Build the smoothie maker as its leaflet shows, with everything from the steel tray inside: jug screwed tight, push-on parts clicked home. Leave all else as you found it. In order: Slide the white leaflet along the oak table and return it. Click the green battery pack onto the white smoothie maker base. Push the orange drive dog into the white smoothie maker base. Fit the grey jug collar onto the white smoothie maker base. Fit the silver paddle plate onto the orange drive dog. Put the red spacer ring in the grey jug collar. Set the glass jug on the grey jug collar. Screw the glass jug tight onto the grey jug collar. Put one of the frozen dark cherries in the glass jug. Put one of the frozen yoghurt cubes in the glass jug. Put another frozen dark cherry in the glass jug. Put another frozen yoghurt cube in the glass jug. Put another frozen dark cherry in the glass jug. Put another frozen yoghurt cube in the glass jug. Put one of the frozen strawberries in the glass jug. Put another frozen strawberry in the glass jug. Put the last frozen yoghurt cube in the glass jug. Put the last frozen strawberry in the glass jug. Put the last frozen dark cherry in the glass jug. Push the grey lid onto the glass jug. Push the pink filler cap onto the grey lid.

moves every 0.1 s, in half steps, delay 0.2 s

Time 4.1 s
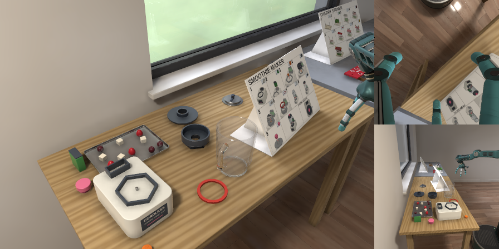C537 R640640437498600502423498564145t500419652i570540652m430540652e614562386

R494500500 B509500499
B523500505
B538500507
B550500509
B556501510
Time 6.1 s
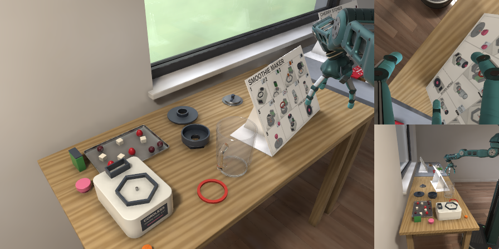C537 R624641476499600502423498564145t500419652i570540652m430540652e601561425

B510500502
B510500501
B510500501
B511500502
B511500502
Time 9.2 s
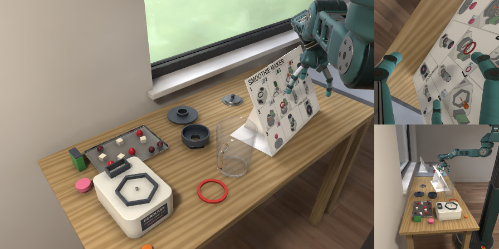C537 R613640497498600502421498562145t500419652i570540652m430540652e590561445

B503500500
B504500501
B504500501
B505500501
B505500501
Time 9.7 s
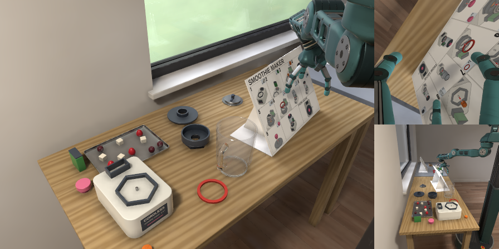C537 R612640498498600502421498562145t500419652i570540652m430540652e589561446

B505500501
B505500501
B505500500
B505500501
B505500501
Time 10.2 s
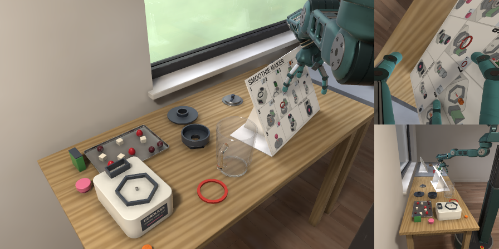C537 R610640500498600502421498561145t500419652i570540652m430540652e588561449

B506500501
B506500501
Rm499500500 B506500501
B505500501
B505500501
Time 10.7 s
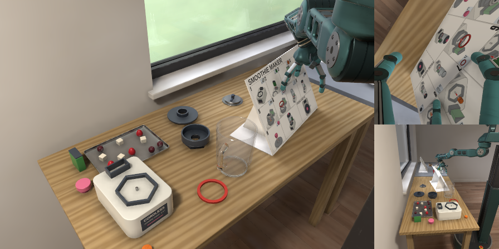C537 R609640503498600502421498561145t500419652i570540652m431540652e587561451

B506500501
B506500501
B506500501
B505500501
B505500500
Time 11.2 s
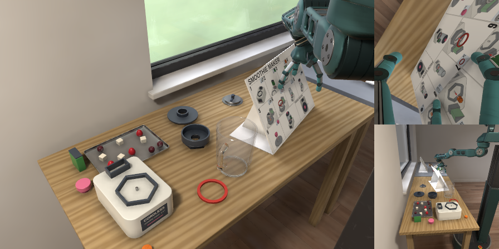C537 R607640506498600502421498561145t500419652i570540652m431540653e585561454

Rm499501500 B505500500
B505500501
B505500501
B504500501
B504500500
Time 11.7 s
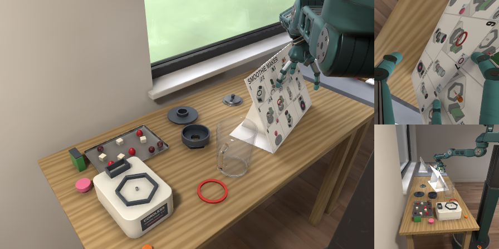C537 R606640509498600502421498561145t500419652i570540652m430540653e584561457

B504500501
Ri500500501 B504500501
B503500501
B503500500
B503500500
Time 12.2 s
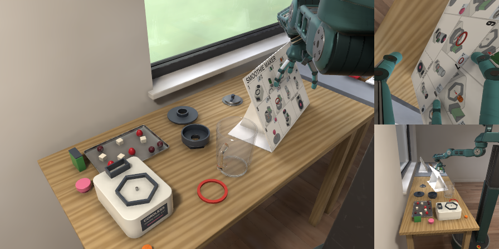C537 R604640511498600502420498560146t500419652i570540652m430541653e583561459

hold
B502500500
Ri499499500m501500500
B502500500
Ri499500499
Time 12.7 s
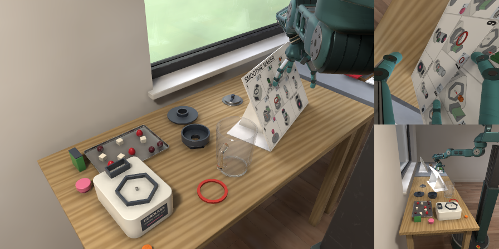C537 R604640512498600501420498560146t500419652i570541653m430541653e582561460

hold
hold
B501500501
B503500501
B505500501
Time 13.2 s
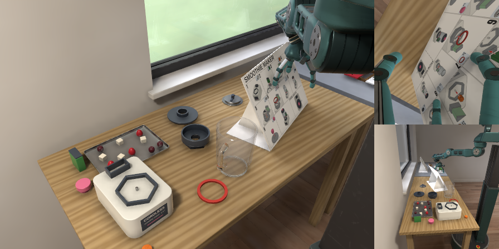C537 R603640513498600502420498560144t500419652i569540652m431540653e582561460

Ri501501500 B506500501
Rm499501499 B507500501
B509500501
B510500502
B510500502
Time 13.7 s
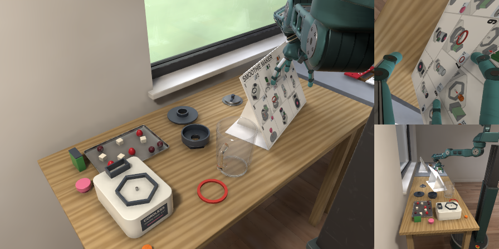C537 R602640515498600502420498560144t500419652i570540652m431540653e581561462

B510500502
B511500501
B511500502
B510500502
Ri500500501m500500501 B509500501
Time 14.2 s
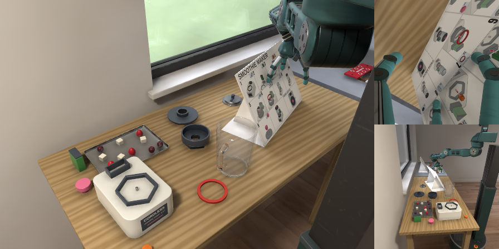C537 R599640520498600502420498559145t500419652i570540652m430540652e578561467

B508500501
R500500500 B506500501
B505500501
hold
Ri499499500 B502500500
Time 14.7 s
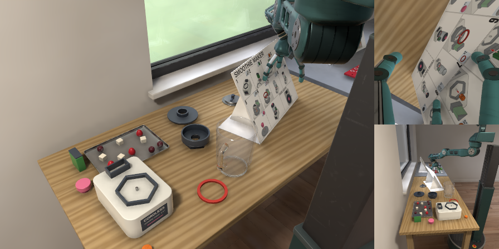C537 R596640524498600501419498559146t500419652i571541653m430540653e575561471

hold
Rm500500499 B502500500
B503500500
B505500501
Ri501500499 B506500501
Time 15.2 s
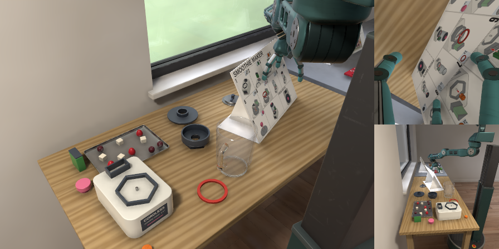C537 R595640525498600502419498559144t500419652i569540653m430540653e575561473

B508500502
B509500502
B510500502
B510500501
B511500501
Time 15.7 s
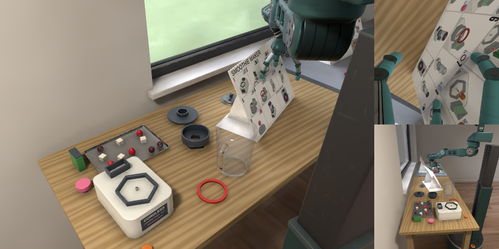C537 R594640528498600502419498559144t500419652i569540652m431540652e573561476

B511500502
B510500502
B509500502
Ri501500500 B509500501
B508500501
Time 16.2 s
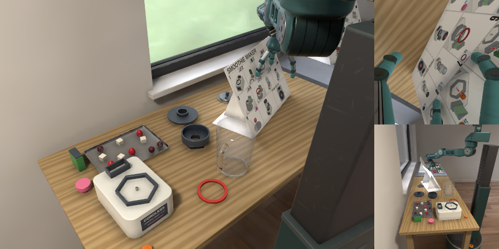C537 R590640534498600501419498558145t500419652i570540652m431540652e570561481

B506500501
B504500501
Ri500500501 B503500500
hold
B501500500
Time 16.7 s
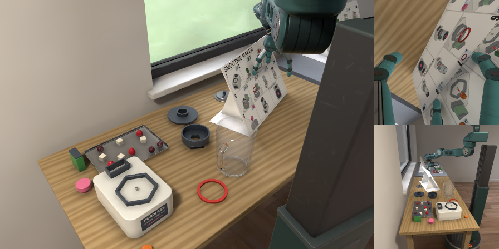C537 R588640537498600501418498558145t500419652i571541652m431540652e568561484

Ri499500500 B502500500
B504500501
B505500501
B507500501
B508500501
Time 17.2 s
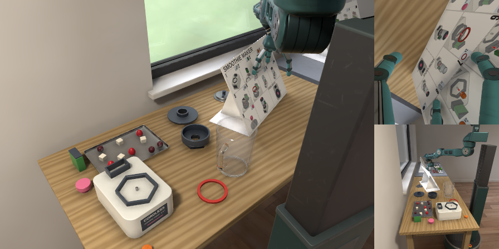C537 R587640538498600501418498558145t500419652i570540653m430540652e567561485

B509500502
B510500502
B510500502
B510500502
B510500502
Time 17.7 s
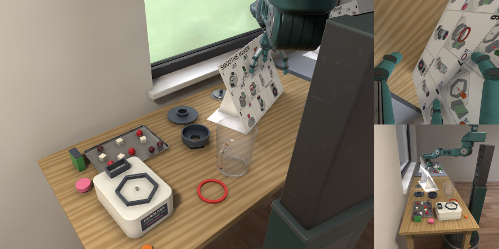C537 R585640541498600501418498557145t500419652i570540653m430540652e565561489

B511500501
B510500501
B509500501
Ri499499500 B507500501
B506500501
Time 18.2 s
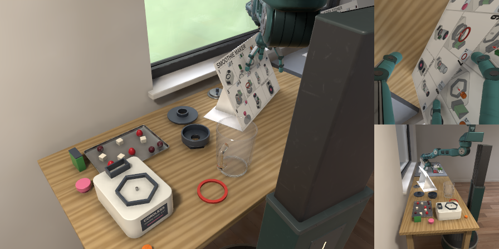C537 R581640547498600501418498557145t500419652i570540652m430540652e562561494

Rm500500501 B505500501
B504500501
hold
B501500500
Ri501500500 B502500500
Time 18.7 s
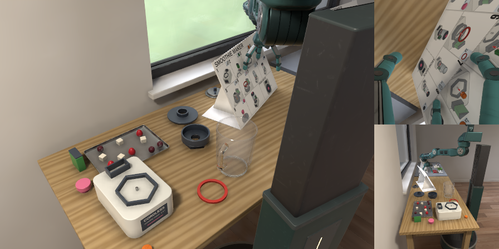C537 R579640550498600501418498557144t500419652i569540653m430540653e560561497

B504500500
Ri501501500 B505500501
B507500501
Rm500500499 B509500501
B510500501
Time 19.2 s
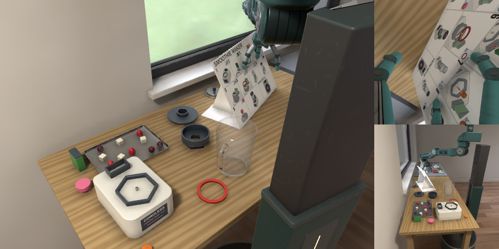C537 R579640551498600502418498556144t500419652i569540653m430540653e559561498

B510500502
B510500502
B510500502
B510500502
B509500502
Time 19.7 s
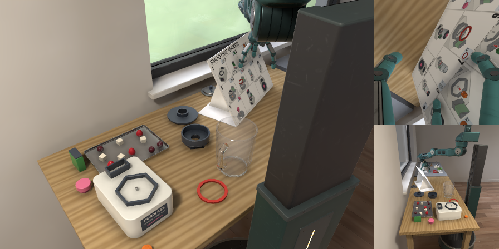C537 R575640556498600501417498556145t500419652i570540652m431540652e557561502

B508500501
B506500501
B505500501
hold
hold
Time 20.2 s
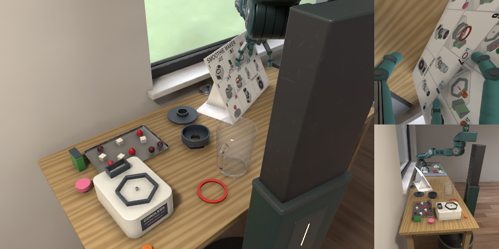C537 R573640560498600501417498556145t500419652i570540652m431540652e554561506

hold
hold
hold
hold
R500496500
